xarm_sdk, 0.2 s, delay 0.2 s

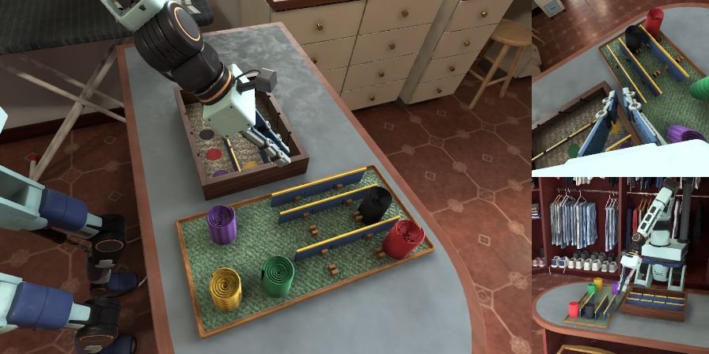R 623 -20 120, 57 -9 -82, -15 -99 0, 14. Base. Camera 507 -398 567, 14 58 -80, 98 -19 3
arm.set_servo_cartesian([623.0, -20.1, 119.7, 179.9, -35.2, -8.9])
arm.set_gripper_position(86)
base.move(0.0, 0.0, 0.0)

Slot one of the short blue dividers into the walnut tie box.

arm.set_servo_cartesian([648.9, -54.7, 116.6, 179.9, -41.5, 5.7])
base.move(-0.1, 0.0, 0.0)
